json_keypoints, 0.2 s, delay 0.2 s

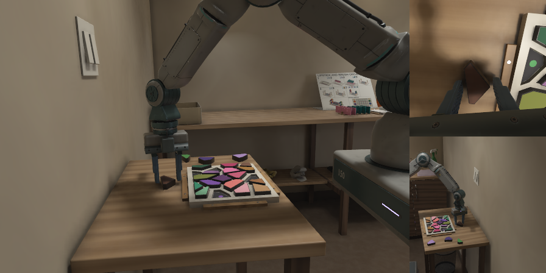R 601 -142 23, 0 0 -100, -97 -25 0, 47. Base. Camera 494 641 288, 1 -98 -20, -100 0 -3
{"arm": {"points": [601.3, -142.2, 142.7, 633.6, -133.4, 22.7, 568.7, -149.9, 22.7]}, "base": [0.0, 0.0, 0.000]}

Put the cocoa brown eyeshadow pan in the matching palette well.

{"arm": {"points": [600.9, -142.3, 144.3, 624.1, -135.9, 24.3, 577.6, -147.6, 24.3]}}
